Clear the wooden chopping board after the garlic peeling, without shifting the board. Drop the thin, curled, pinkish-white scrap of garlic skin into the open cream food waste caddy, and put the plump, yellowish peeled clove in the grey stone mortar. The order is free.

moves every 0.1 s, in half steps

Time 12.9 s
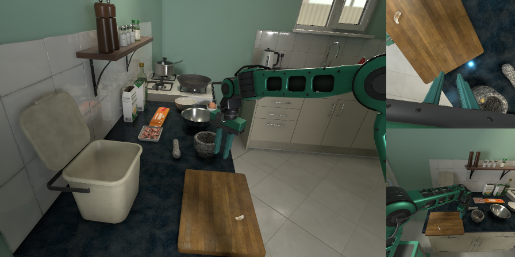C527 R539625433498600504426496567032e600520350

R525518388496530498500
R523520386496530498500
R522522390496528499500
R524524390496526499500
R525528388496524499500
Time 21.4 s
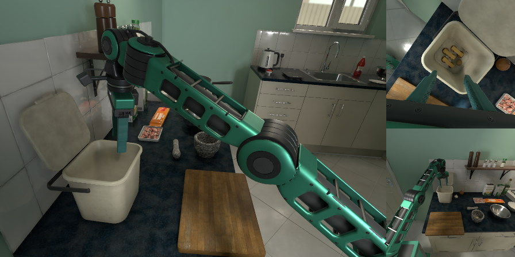C527 R452590392488599506457489590070e543557340

hold
hold
hold
hold
hold
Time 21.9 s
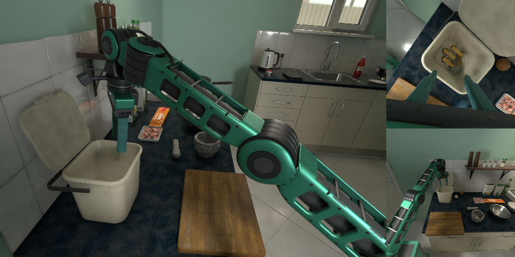C527 R452590392488599506457489590070e543558340

hold
hold
hold
hold
hold
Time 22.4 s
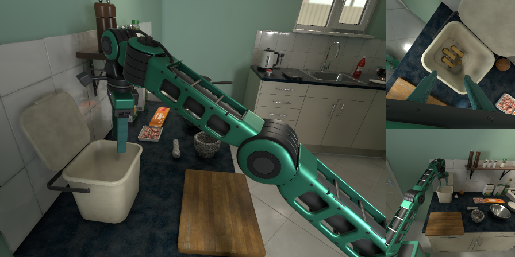C527 R452590392488599506457489590070e543558340

done
